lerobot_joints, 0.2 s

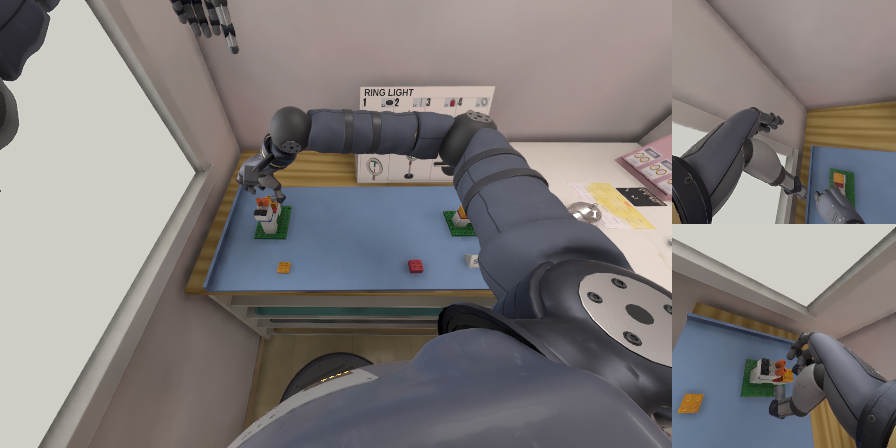R joints 83 33 -83 105 66 -63 33, 540 -21 1022, 0 0 -100, 74 67 0, 28, tips 16 17 107, 16 77 107, 6 44 74, -10 40 66, -21 39 60. L joints 116 -8 -76 40 67 -96 54, 649 -45 1311, 0 0 -100, -98 -18 0, 96, tips 15 12 123, 21 -106 124, 4 -106 125, -13 -107 122, -28 -104 102. Torso joints 723. Head -24 53. Camera 118 -30 1426, 55 -24 -80, -40 -92 0
{"right_j1.pos": 83.2, "right_j2.pos": 33.2, "right_j3.pos": -82.7, "right_j4.pos": 105.1, "right_j5.pos": 66.4, "right_j6.pos": -63.0, "right_j7.pos": 32.9, "right_grip.pos": 30, "right_thumb_x.pos": 16.2, "right_thumb_y.pos": 16.9, "right_thumb_z.pos": 106.8, "right_index_x.pos": 16.3, "right_index_y.pos": 76.8, "right_index_z.pos": 107.3, "right_middle_x.pos": 6.3, "right_middle_y.pos": 43.7, "right_middle_z.pos": 74.3, "right_ring_x.pos": -9.8, "right_ring_y.pos": 40.0, "right_ring_z.pos": 66.3, "right_little_x.pos": -21.3, "right_little_y.pos": 39.3, "right_little_z.pos": 60.0, "left_j1.pos": 115.7, "left_j2.pos": -7.7, "left_j3.pos": -76.0, "left_j4.pos": 39.9, "left_j5.pos": 66.9, "left_j6.pos": -95.7, "left_j7.pos": 54.0, "left_grip.pos": 100, "left_thumb_x.pos": 15.0, "left_thumb_y.pos": 12.0, "left_thumb_z.pos": 123.1, "left_index_x.pos": 21.1, "left_index_y.pos": -105.7, "left_index_z.pos": 124.2, "left_middle_x.pos": 4.0, "left_middle_y.pos": -106.2, "left_middle_z.pos": 125.3, "left_ring_x.pos": -12.6, "left_ring_y.pos": -106.9, "left_ring_z.pos": 121.5, "left_little_x.pos": -28.2, "left_little_y.pos": -104.4, "left_little_z.pos": 102.2, "t1.pos": 723.5, "pan.pos": -23.6, "tilt.pos": 53.2}

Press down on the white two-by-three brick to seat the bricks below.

{"right_j1.pos": 82.6, "right_j2.pos": 29.4, "right_j3.pos": -82.4, "right_j4.pos": 97.9, "right_j5.pos": 72.7, "right_j6.pos": -59.5, "right_j7.pos": 18.9, "right_grip.pos": 29, "right_thumb_x.pos": 16.3, "right_thumb_y.pos": 17.2, "right_thumb_z.pos": 106.5, "right_index_x.pos": 16.3, "right_index_y.pos": 76.8, "right_index_z.pos": 107.2, "right_middle_x.pos": 6.3, "right_middle_y.pos": 43.7, "right_middle_z.pos": 74.4, "right_ring_x.pos": -9.8, "right_ring_y.pos": 40.0, "right_ring_z.pos": 66.4, "right_little_x.pos": -21.1, "right_little_y.pos": 39.4, "right_little_z.pos": 60.1, "left_j1.pos": 115.6, "left_j2.pos": -7.7, "left_j3.pos": -76.0, "left_j4.pos": 40.1, "left_j5.pos": 66.9, "left_j6.pos": -95.7, "left_j7.pos": 54.1, "left_grip.pos": 100, "left_thumb_x.pos": 15.0, "left_thumb_y.pos": 12.0, "left_thumb_z.pos": 123.1, "left_index_x.pos": 21.1, "left_index_y.pos": -105.6, "left_index_z.pos": 124.2, "left_middle_x.pos": 4.0, "left_middle_y.pos": -106.2, "left_middle_z.pos": 125.3, "left_ring_x.pos": -12.6, "left_ring_y.pos": -106.9, "left_ring_z.pos": 121.5, "left_little_x.pos": -28.2, "left_little_y.pos": -104.4, "left_little_z.pos": 102.2, "t1.pos": 723.6, "pan.pos": -23.5, "tilt.pos": 53.2}
